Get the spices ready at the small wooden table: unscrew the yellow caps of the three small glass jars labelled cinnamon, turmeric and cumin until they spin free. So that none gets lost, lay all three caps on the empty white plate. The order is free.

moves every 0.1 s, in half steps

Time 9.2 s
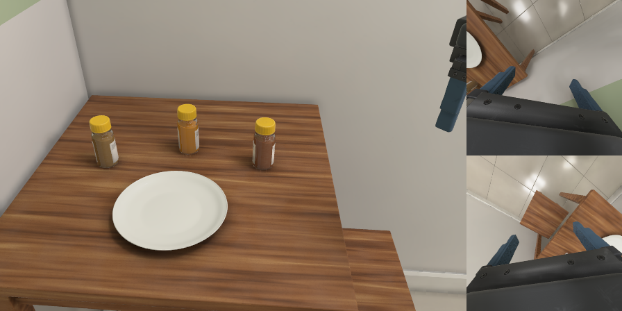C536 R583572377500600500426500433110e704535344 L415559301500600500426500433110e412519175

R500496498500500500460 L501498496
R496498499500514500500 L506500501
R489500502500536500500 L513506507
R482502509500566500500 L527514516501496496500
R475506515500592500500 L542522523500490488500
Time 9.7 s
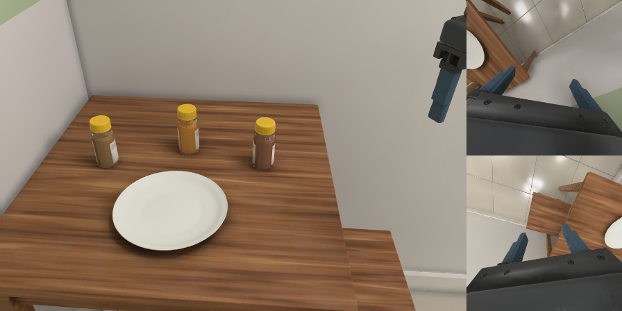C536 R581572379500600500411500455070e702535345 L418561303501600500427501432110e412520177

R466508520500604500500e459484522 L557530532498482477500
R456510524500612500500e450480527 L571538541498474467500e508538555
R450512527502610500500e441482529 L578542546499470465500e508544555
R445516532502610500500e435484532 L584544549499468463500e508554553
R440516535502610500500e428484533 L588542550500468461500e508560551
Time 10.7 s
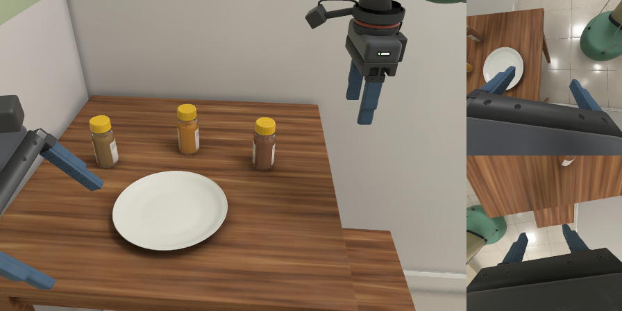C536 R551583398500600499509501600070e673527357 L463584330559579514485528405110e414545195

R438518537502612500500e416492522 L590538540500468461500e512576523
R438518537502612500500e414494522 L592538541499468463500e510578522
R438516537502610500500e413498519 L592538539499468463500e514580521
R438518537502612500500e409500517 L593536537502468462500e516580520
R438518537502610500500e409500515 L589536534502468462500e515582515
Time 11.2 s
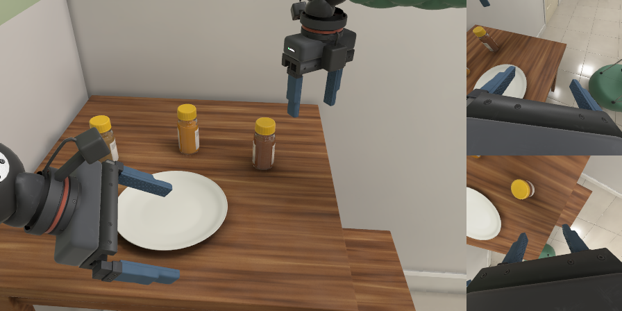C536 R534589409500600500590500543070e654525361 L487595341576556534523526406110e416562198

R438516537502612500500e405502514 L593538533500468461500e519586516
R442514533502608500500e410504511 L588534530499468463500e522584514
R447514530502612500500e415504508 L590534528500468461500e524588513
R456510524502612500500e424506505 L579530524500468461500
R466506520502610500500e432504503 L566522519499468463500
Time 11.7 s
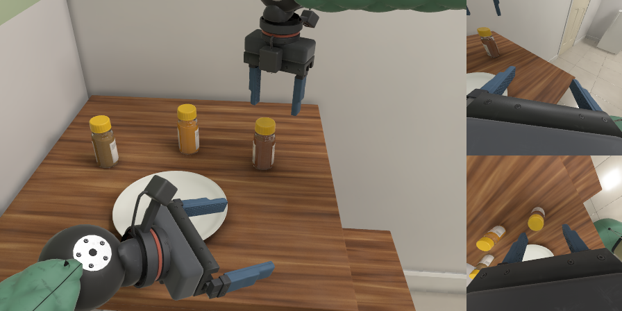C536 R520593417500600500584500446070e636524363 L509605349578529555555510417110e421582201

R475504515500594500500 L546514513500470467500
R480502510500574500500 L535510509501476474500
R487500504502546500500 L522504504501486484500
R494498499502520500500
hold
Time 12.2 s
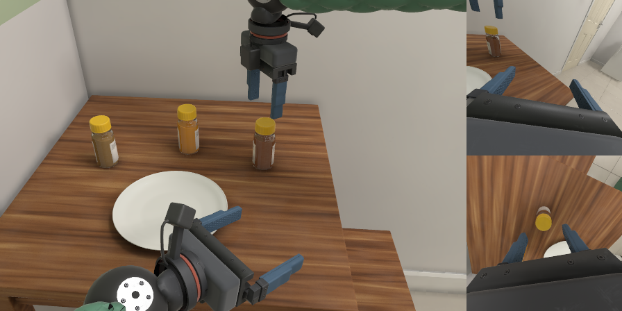C536 R516594420500600500549500413070e630523363 L515607351573517566567500426110e423591200

hold
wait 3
R501494494 L501494496
hold
L501494496
R501494496
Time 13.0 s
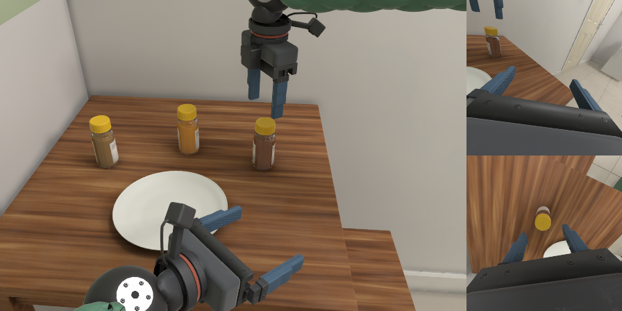C536 R516594419500600500550500413070e630523363 L515607351573517566567500426110e423591200

hold
R500496498
R500508500
R502524500
R504540501
R504548501500500500488
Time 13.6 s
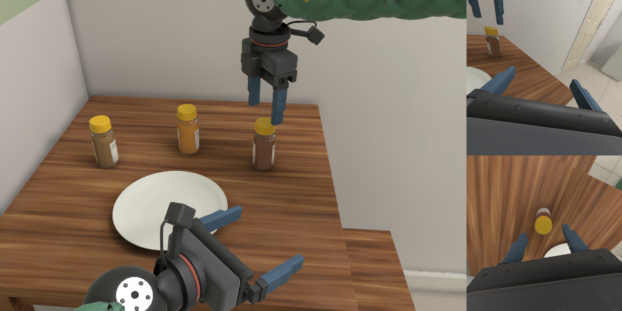C536 R517599420500600500550500413070e630525363 L515607351573517566567500426110e423591200

R504542501
R504530501
R502514500
hold
hold
R501496496500500500460
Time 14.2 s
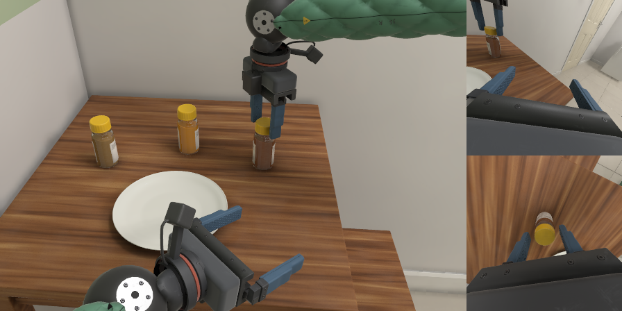C536 R517607421500600500550500413058e630529364 L515607351573517566567500426110e423591200

R501496496500500500460
R500496498500500500460
R500494498500500500460
R501496496500500500490
R501496496500500500490
R499496496500500500490
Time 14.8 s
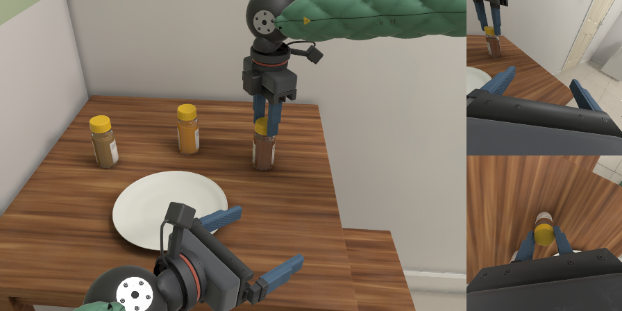C536 R517607421500600500550500413038e630529364 L515607351573517566567500426110e423591200

hold
hold
R500496498
hold
hold
hold
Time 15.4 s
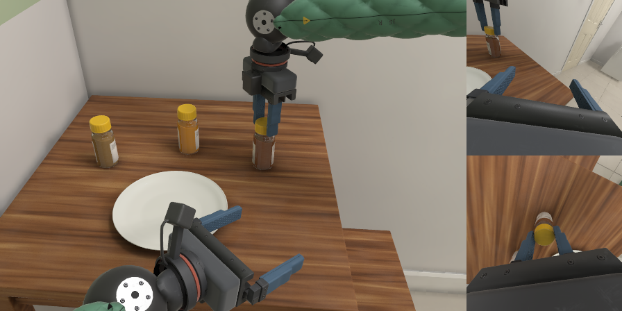C536 R517607421500600500550500413038e630529364 L515607351573517566567500426110e423591200

R501482496
R502466492
R504452472e495480497
R504450448e505478497
R507464424e517486497
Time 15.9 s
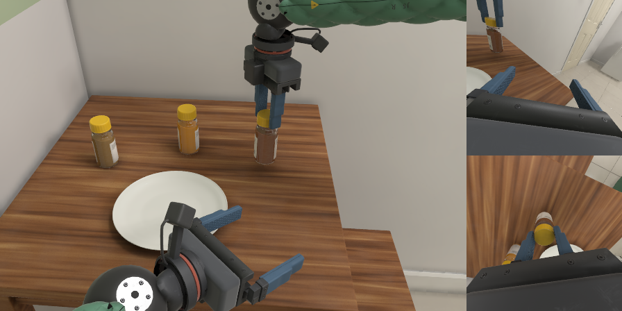C536 R518598413500600500550500413038e633524363 L515607351573517566567500426110e423591199

R510486406
R512496400
R512496396
R512496398
R510496398 L502496498
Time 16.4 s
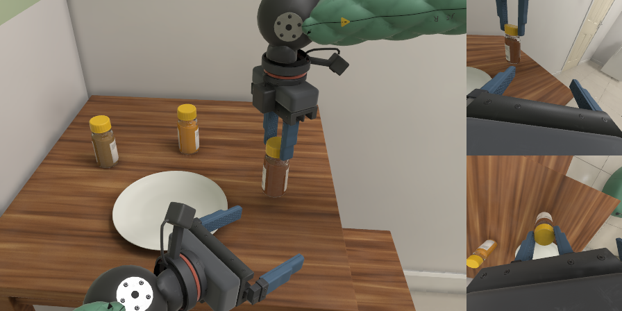C536 R521598387500600500550500413038e643522362 L516607351573517566567500426110e423591200

R510496396e509494498 L509500506
R510496398e500492498 L519502516
R510496406 L529506526
R508496418 L538508534
R507498436 L544510537
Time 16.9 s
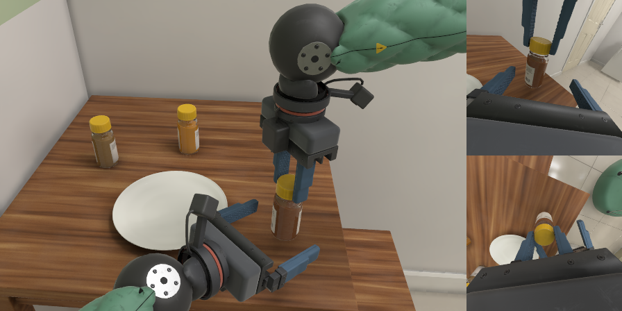C536 R524598363500600500550500413038e648519361 L523609358573517566567500426110e427592207

R505496456 L542510537500500500475
R503496476 L533508529
L525504519
L513500509
hold
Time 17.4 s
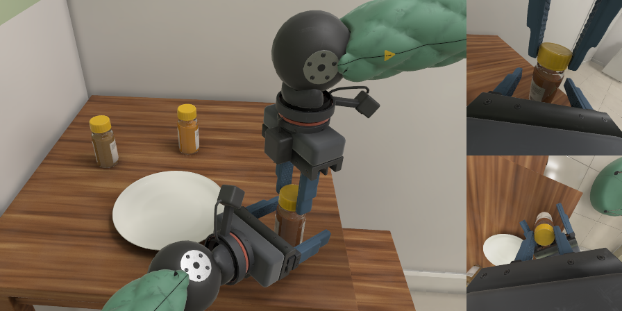C536 R524598359500600500550500413038e649519361 L529611364573517566567500426085e432594215

hold
L499496496500498500460
L500496498500498500460
L500496498502500500460
L500496498502500500460
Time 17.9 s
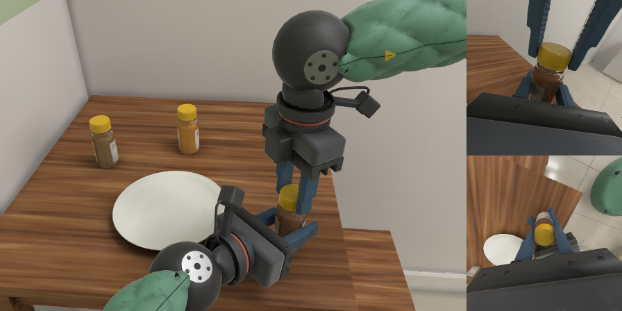C536 R524598359500600500550500413038e649519361 L529611364573517566567500426041e432594215

L501496496500500500490
L501494496500500500490
L500496498502500500490
L500496498
hold
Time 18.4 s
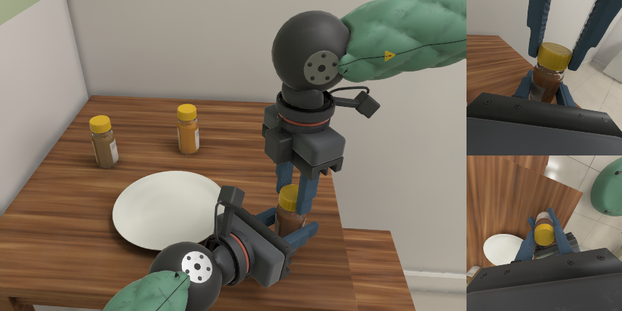C536 R524598359500600500550500413038e649519361 L529611364573517566567500426041e432594215

hold
hold
R501496496500476500500
R501496496500450500500e485508503
R499494496500420500500
R498494498500398500500 L501496496500504500500
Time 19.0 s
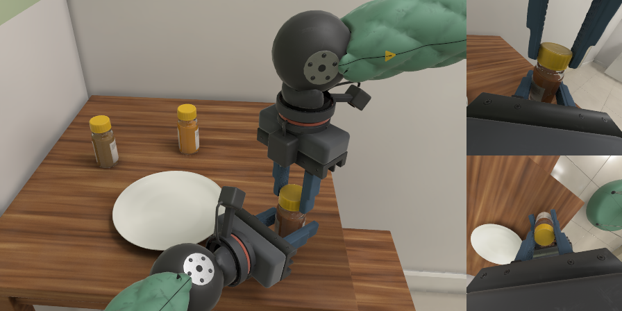C536 R524598359500600500575500433038e649520361 L529611364572517567568500427041e432593215

R500496498498390500500e491514504
R500496498500388500500
R499494496500388500500
R499494496500390500500e491512504
R501494496500392500500 L500496498
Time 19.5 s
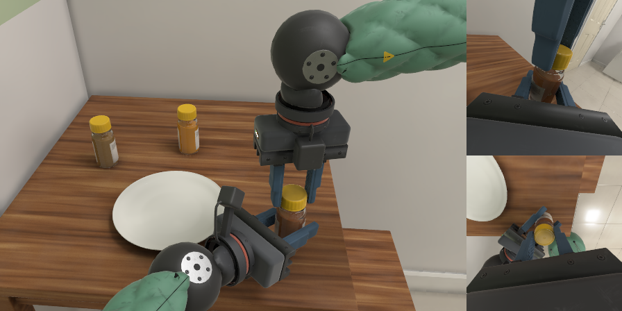C536 R524598359500600500596500528038e649522362 L529611364573517566567500426041e432594215

R501494496500392500500
R501496496500392500500e489516504
R500496498500392500500
R501494496500390500500e489512504
R501494496500392500500
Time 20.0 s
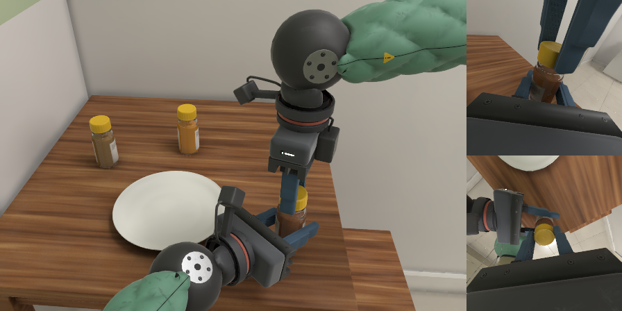C536 R524598359500600500528500596038e649525362 L529611364573517566567500426041e432594215

R501494496500392500500
R501496496500390500500e487514504
R500496498500388500500
R501494496500390500500e491508502
R501494496500390500500
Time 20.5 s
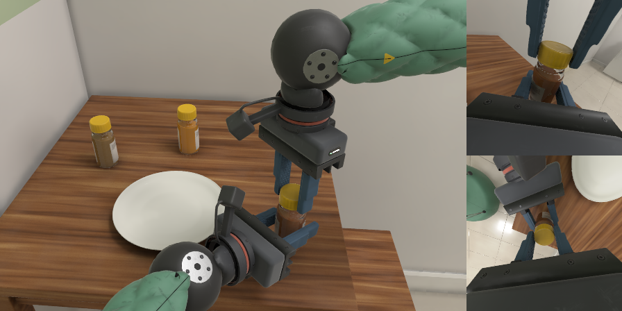C536 R524598359500600500441500581038e650527363 L529611364573517566567500426041e432594215

R501494496500392500500
R500496498500392500500e487514504
R500494498500394500500
R500494498500392500500e491508502
R501496496500392500500
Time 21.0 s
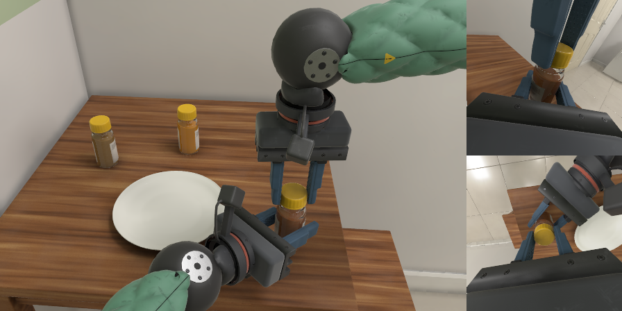C536 R524597359500600500401500484038e650529363 L529611364573517566567500426041e432593215

R500494498500392500500
R500494498500390500500e487512504
R500494498500392500500
R501494496500410500500
R501494496500430500500e489506502
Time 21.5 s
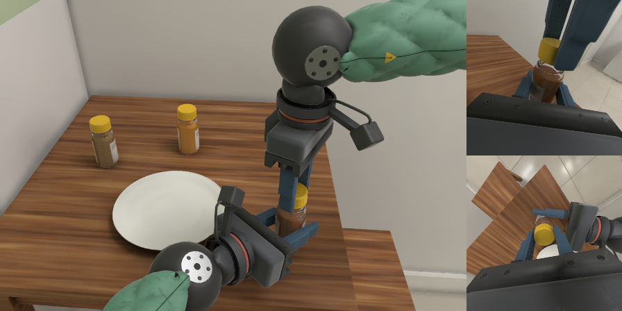C536 R524597359500600500457500410038e650531363 L529611364573517566567500426041e432594215

R498490498500460500500
R498486498
R500488498
hold
hold
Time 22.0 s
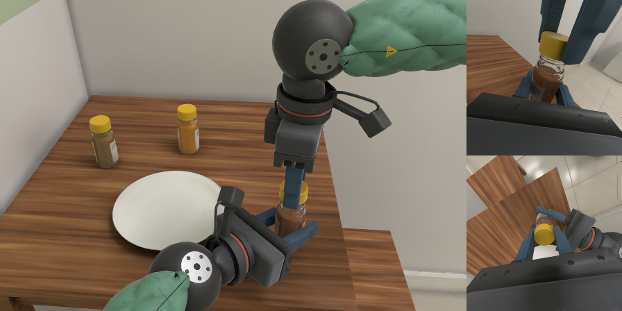C536 R524595359500600500473500404038e650530363 L529611364573517566567500426041e432594215

R498484498
R494472499
R478472508500514500500
R457480522500532500500
R431500539502552500500e421496507
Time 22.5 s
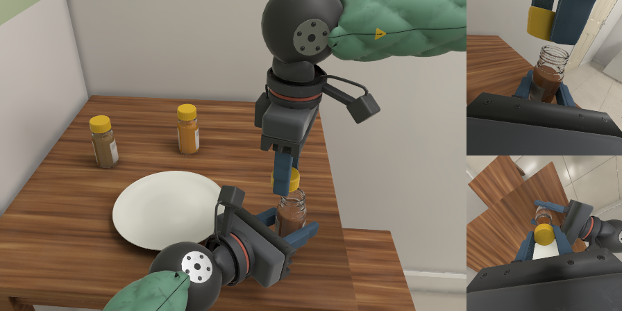C536 R519591362500600499463499407038e646529363 L529611364573517566567500426041e432594215

R413520550502566500500e401502507
R404528552502570500500e391510505
R401530556502574500500e384516501
R401530556502574500500e380520497
R403532556502574500500e379528492
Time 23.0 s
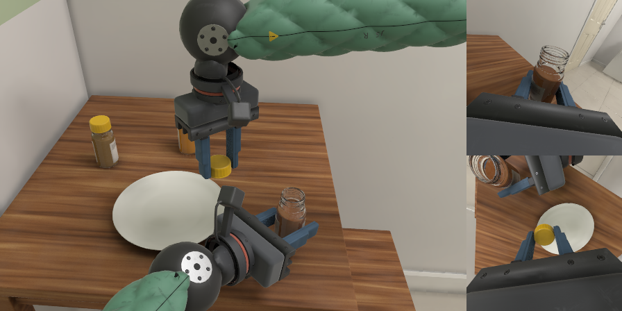C536 R494598377501600499414500449038e620529364 L529611364573517566567500426041e432594215

R404540554502574500500e380530486
R408554551502576502500
R429568539504574503500
R454584528502574500500
R475580515502574500500
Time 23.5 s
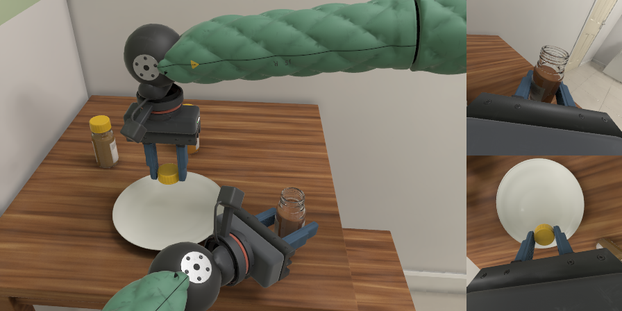C536 R474614389500600499401501514038e596537360 L529611364573517566567500426041e432594215

R491566506502572500500
R498542500502558500500
R500528498502542500500e477522493
R498512498502522500500e475514493
hold
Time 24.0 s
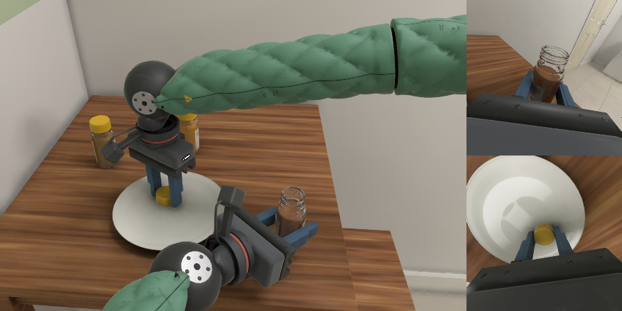C536 R472626390500600500418500557038e593542360 L529611364573517566567500426041e432593215

hold
hold
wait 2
R501498496500500500517
hold
R500496498
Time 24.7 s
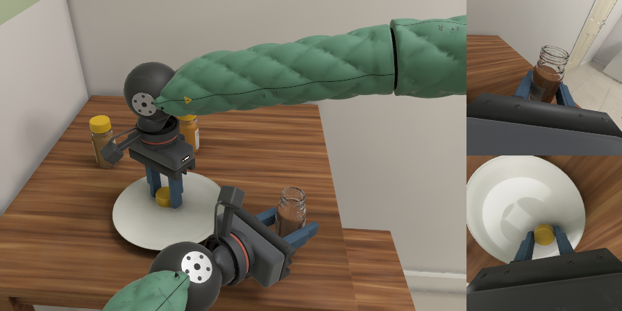C536 R472627390500600500418500557051e593542360 L529611364573517566567500426041e432594215

hold
R501488496
R503474495
R507452493
R514430491
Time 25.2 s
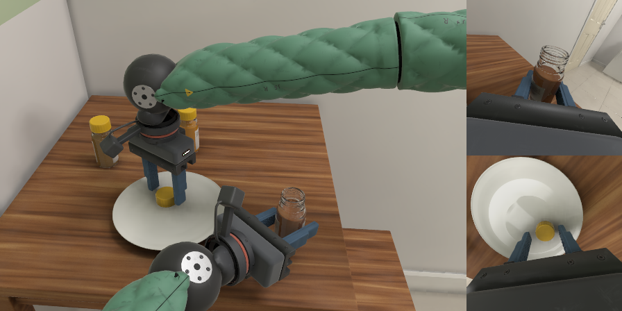C536 R473622390500600500418500557055e594540360 L529611364573517566567500426041e432594215

R526416483500512500513
R542408472500534500500
R563412461500558500500e556456507
R577430452500580500500e566458507
R584450447498594500500e572468506
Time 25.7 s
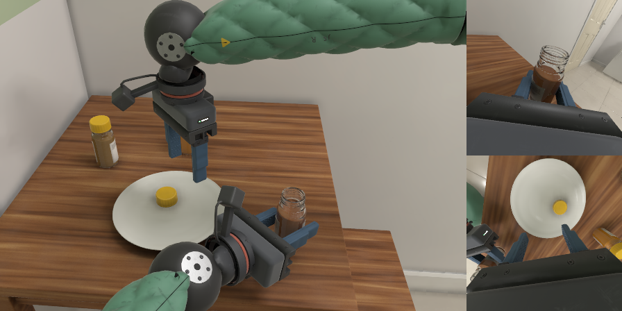C536 R486601382500600501447499585068e611526362 L529611364573517566567500426041e432594215

R586460446498598500500e573476504
R589464444498598498500e577478501
R591466443498598498500e576480499
R591466445498598500500e574480496
R591472445500600500500
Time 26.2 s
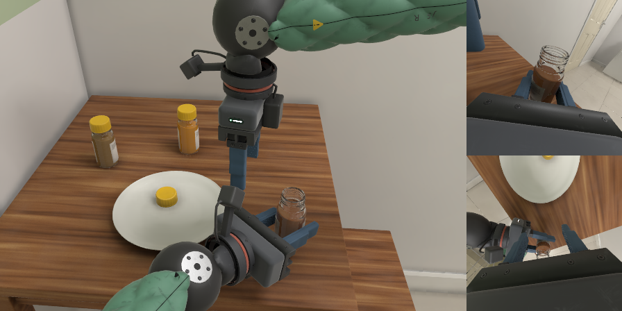C536 R507593369500600500525500597068e636518362 L529611364573517566567500426041e432594215

R586480446500600498500
R565508458498604498500e546498495
R538536475498606500500e516508499
R515544489498588500500e495512503
R505538495498568500460
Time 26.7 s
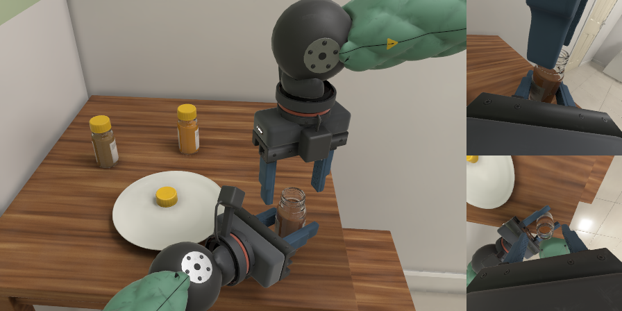C536 R524596359499600500595500531068e648517361 L529611364573517566567500426041e432594215

R503520496500540498460
R501504496500516498460
R499494496500502500460
R500494498500498500490
R500496498500500500490
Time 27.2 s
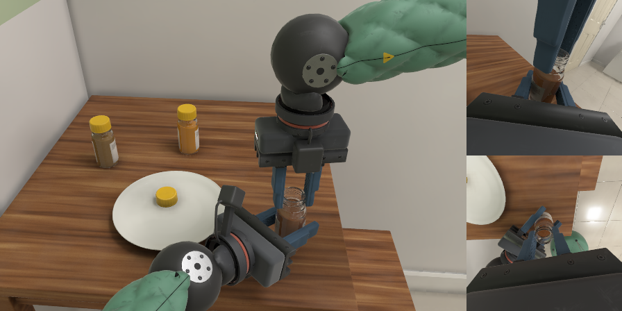C536 R524599359500600500599500514032e648517361 L529611364573517566567500426041e432594215

R500496498500500500490
hold
hold
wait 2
R500496498 L500496498500500500529
hold
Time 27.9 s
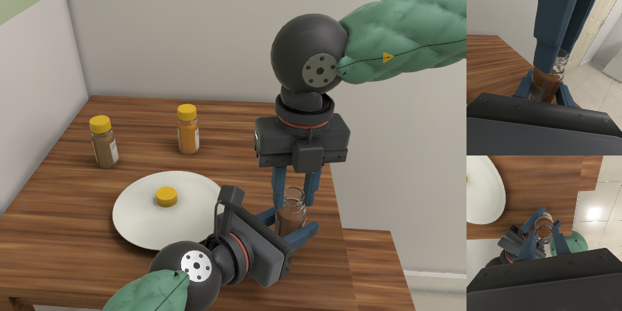C536 R524599359500600500599500514032e648517361 L529611364573517566567500426041e432594215

hold
hold
L497496493500500500540
L490496488
R500496502 L480496480
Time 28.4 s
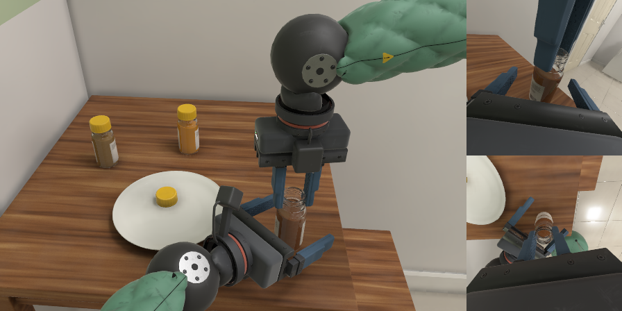C536 R524599359500600500599500514032e648517361 L528611363573517566567500426110e432594214

R496496518 L469496469e487510471
R495494538 L463496462
R494494562 L459496461
R492496580 L464498464
R490498594 L471498472
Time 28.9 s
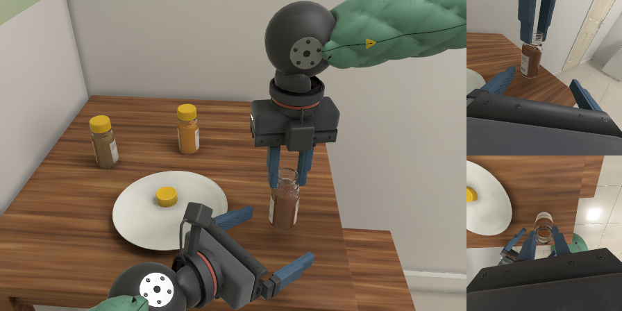C536 R522599372500600499599500514032e647519361 L519611355573517566567500426110e426594204

R490498600e462512507 L482498480
R490496602e458508506 L492496488
R488494604
R488494602
R488496600 L500496498
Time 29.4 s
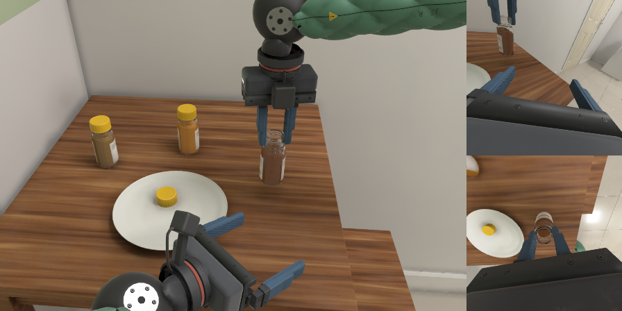C536 R519599400500600499599500514032e639521363 L516611352573517566567500426110e425595200

R488498600
R491508588
R492526560
R498536532e458528504
R500532512e469522502
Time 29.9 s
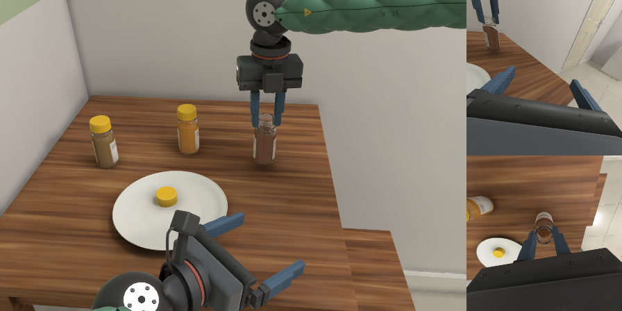C536 R517605420500600499599500514032e630526364 L517611352573517566567500426110e425595201

R498518500502500500523
R499508496
hold
hold
hold
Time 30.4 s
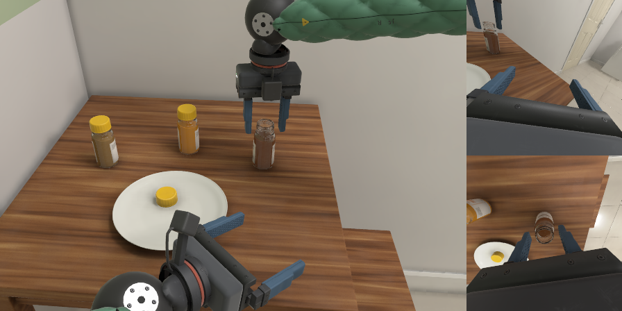C536 R517608421500600500599500514055e629527364 L516611352573517566567500426110e425595201

hold
hold
R501480496500500500515
R498462498500502500500
R487444502500516500500
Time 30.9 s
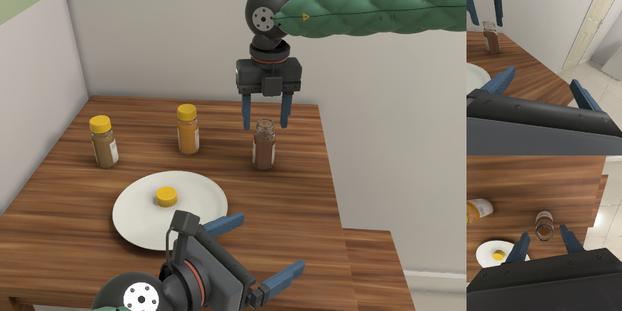C536 R517606421500600500599500514062e629526364 L516611352573517566567500426110e425595201

R468438506500536500500
R435452518500558500500
R405474526500574500500
R386492528500582500500
R388496531502584500500e331524470
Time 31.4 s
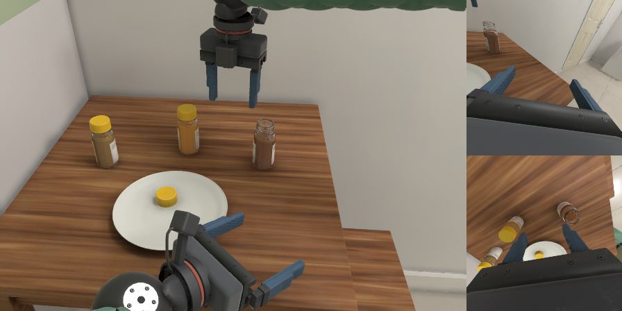C536 R498595426500600499592500460070e607524361 L516611352573517566567500426110e425595201

R403498526502582498500e338532462
R418492520502580500500
R442494513502566500500
R462496509502550500500
R481496502502526500500 L500496498
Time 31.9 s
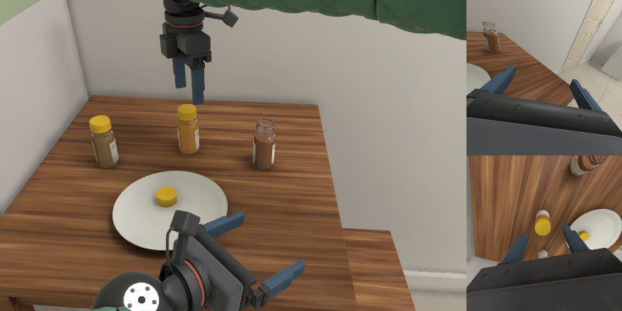C536 R479595432500600499549499413070e580528354 L516611352573517566567500426110e425594201

hold
L502496498
hold
R501500496 L500496498
R499510496
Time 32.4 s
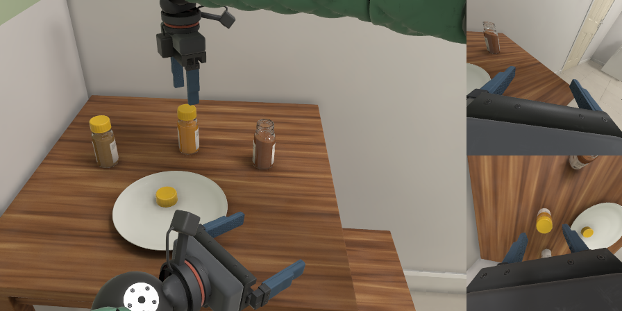C536 R478595432500600500546500411070e578529353 L516611352573517566567500426110e425594201

R499522496
R499534496
R499542496500500500488
R499538496
R501526496
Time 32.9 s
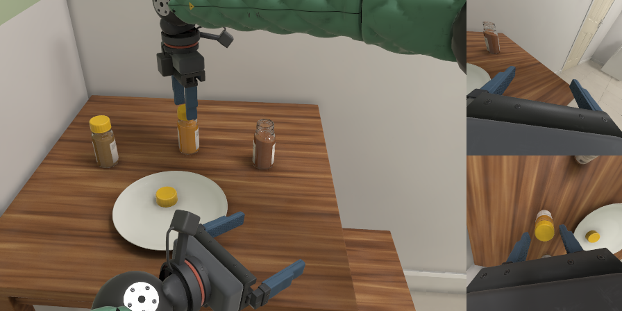C536 R477604432500600499546499411059e577534353 L517611352573517566567500426110e425594201

R501510496
hold
hold
R503496496502500498460
R503496496502500498460
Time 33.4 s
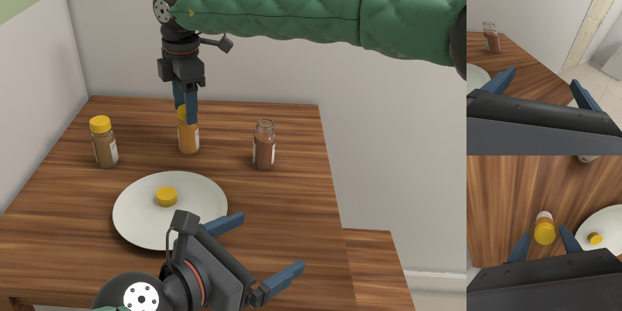C536 R477607433500600500546500411058e577535353 L517611352573517566567500426110e425594201

R501496496500500500460
R501494496500500500460
R501494496500500500490
R501494496500500500490
R501494494500500500490
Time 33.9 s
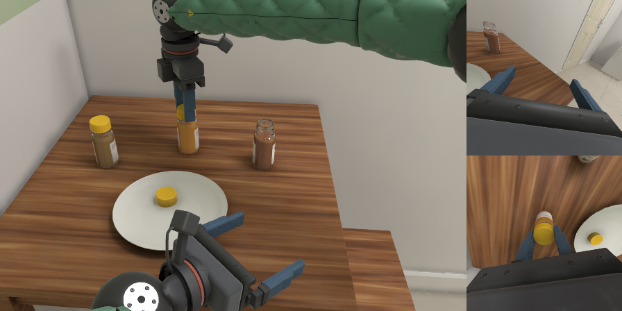C536 R477607433500600500546500411038e576535353 L516611352573517566567500426110e425594201

hold
hold
R503494496
hold
R503496496
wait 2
R501480496
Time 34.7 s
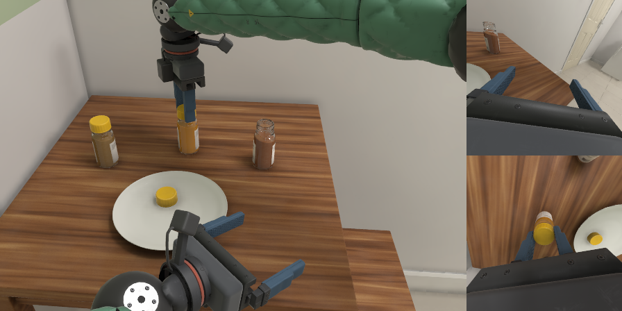C536 R477607432500600500546499411038e577535353 L516611352573517566567500426110e425594201

R504464491
R516452473
R532452451
R544466431
R552482414e578468518
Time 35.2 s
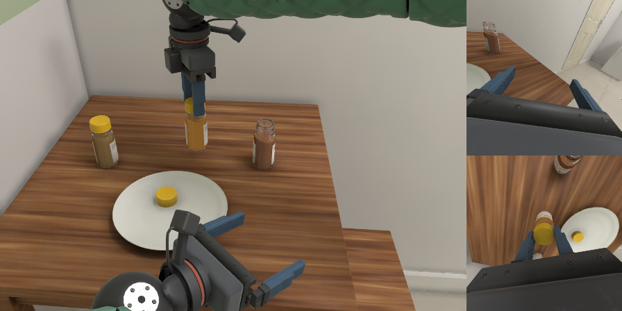C536 R484598421500600501546500411038e591525357 L517611352573517566567500426110e425594201

R555494409e573474514 L500498498
R557496409
R557498407
R557496407
R558496405
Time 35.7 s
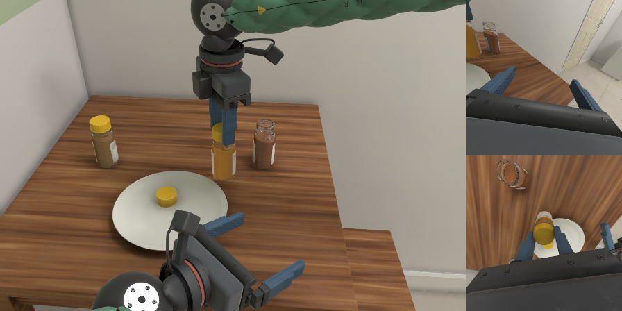C536 R499598398500600501546501411038e616516361 L517611352573517566567500426110e425595201

R555496407
R555498407e551490500 L498496498
R555496409e547492499
R557496407e549492498
R557496407 L502496498
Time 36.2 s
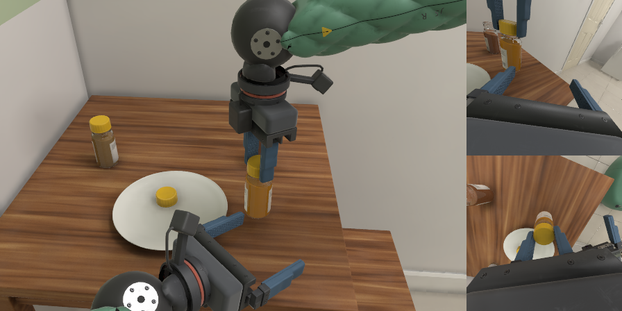C536 R514598375500600500546500411038e635511360 L516611352573517566567500426110e425595201

R551494416 L509496504
R546496422 L518496514
R534498440 L530496524
R525498458 L538496532
R513498478500500500500 L540496534
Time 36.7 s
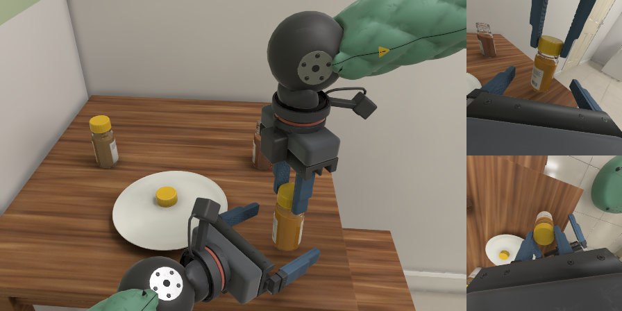C536 R523598359500600500546500411038e646510359 L523611359573517566567500426110e428594207

L538496532502498500475
L530496524
L521496516500500500500
L513494509
hold
